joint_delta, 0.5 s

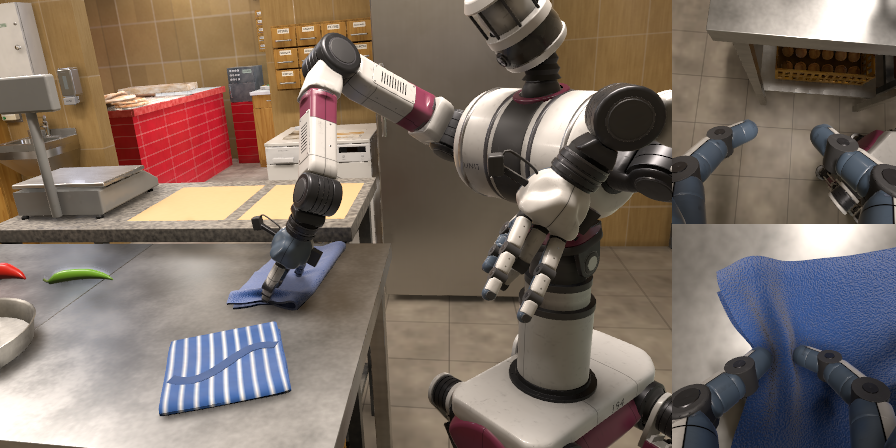R joints 141 16 31 105 92 57 36, 619 -242 -19, 32 -39 -86, -77 -64 0, 15, tips 0 -18 144, 23 102 129, 0 14 147, -23 98 133. L joints 151 71 59 124 108 60 -85, 526 243 151, 40 -41 -82, -71 -71 0, 39, tips 0 29 145, 23 -103 129, 0 -28 147, -23 -102 129. Torso joints 151. Camera 1024 667 446, -50 -80 -32, -83 55 -8

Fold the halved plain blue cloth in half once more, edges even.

R502504495510493496506485t500505500i500500500m500491500r500504496 L500499501499500500500499t500500500i500501500m500500500r500500500
